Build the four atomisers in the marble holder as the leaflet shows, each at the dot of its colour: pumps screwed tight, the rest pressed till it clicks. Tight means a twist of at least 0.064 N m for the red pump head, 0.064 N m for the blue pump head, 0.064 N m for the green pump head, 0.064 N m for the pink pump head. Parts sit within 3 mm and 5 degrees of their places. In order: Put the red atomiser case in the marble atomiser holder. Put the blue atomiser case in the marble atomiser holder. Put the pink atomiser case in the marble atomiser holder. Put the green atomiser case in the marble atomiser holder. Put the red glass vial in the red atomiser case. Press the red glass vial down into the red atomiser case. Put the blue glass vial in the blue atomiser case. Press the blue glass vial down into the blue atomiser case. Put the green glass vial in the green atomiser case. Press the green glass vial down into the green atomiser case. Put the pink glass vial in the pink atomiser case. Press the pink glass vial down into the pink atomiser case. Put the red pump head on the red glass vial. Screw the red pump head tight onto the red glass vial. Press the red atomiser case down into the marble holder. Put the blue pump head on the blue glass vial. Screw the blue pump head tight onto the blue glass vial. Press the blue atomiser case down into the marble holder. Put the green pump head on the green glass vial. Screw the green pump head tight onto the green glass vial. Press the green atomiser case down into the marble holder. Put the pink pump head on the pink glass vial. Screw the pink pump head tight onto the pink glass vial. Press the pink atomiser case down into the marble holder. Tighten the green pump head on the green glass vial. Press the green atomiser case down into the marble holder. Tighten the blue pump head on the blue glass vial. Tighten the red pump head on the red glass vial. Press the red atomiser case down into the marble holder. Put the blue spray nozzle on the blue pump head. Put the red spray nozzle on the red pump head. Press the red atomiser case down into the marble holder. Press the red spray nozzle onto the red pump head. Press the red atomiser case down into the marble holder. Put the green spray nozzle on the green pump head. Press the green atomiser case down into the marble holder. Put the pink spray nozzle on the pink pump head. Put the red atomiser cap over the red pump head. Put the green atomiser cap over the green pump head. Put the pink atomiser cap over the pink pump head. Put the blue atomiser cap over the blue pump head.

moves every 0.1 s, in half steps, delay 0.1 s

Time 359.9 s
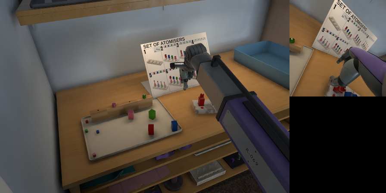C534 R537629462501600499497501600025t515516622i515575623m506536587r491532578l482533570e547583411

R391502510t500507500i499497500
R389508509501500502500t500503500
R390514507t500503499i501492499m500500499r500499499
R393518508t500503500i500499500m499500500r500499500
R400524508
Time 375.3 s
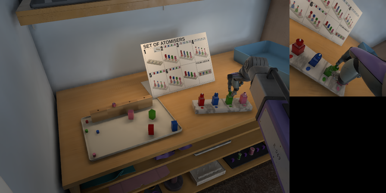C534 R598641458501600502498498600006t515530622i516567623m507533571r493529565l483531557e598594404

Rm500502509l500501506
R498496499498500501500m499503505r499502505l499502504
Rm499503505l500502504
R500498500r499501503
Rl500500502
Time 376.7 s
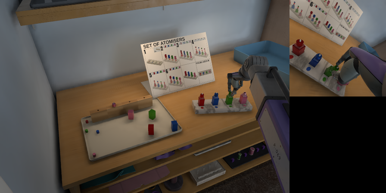C534 R598641458500600500498500600004t515532622i515567623m506536587r491531578l481532570e598594405

Rt500504500i500498500
Rt500501500
Rt500498500i500498500
Ri500496500
Ri501495499
Ri501495499
Rt501504499i501497500m500500499l501500500
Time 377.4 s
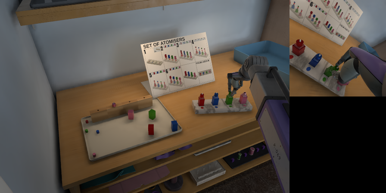C534 R598641458500600500498500600003t515532622i516563622m506536587r491531578l481532570e598594405

Rt501505498i501496499m500499496r501499496l501500498
Ri500496499m500498496l502499496
Rt500504499m500498496r500499496
Rm501498496r500499496l501500497
Rr500499496
Rm500499497l501500498
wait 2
Rm500500499r500500498
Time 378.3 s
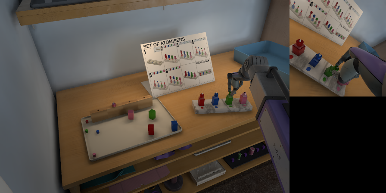C534 R598641458500600500498500600000t515534622i516563622m507534579r492529571l483531563e598594405

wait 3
Rm500500501r500500501l500500501
Rt500497500i500503500m500501503r500501503l500500502
Rt499495500i500505500m500502504r500501504l500501503
Rt496496500i504504500m500502504r500501504l500501504
Rt491500500i509500500m500501504r500501504
Rt488505500i512496500m500501503l500501503
Rt489507500i510494500m500501503r499501502
Rt495507500i504493500r499501502l500501502
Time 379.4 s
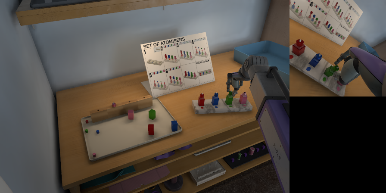C534 R598641458500600500498500600004t506531622i524565622m507536585r492531577l483532568e598594405

Rt501507499i499493499m499501502
Rt505508499i496492499r500501502l500500502
Rt506507499i496495499
Rt506505499m500500501l500500501
Ri497498499
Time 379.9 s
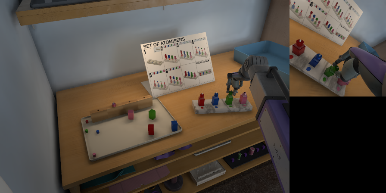C534 R598641458500600500498500600000t503537622i526557622m506538587r491532580l482533571e598594405

Rt506504499i496499500m500500502
Rt507503498i495499499
Rt508503498i495499499r500500501
Rt509504498i495497499l500501501
Rt508504499i496496499
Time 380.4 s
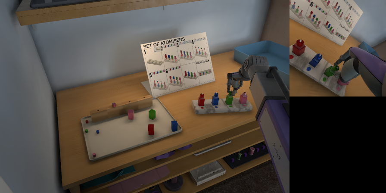C534 R597641458500600500498500600000t507536622i522561622m506538588r491532580l482533571e598594405

Rt507505498i497495499
Rt503499500i498500500
Rt502497500i499503500
Rt501495500i499505500
Rt499496500i501504500
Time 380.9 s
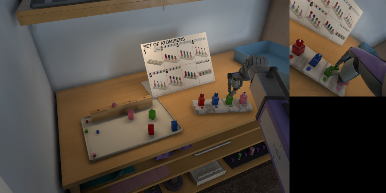C534 R598641458500600500498500600003t515533622i516564622m506538589r491532581l482533572e598594405

Rt493499500i506501500
Rt487503499i511497499
Rt486507500i512494500
Rt492507500i508493500
Rt499507500i502493499
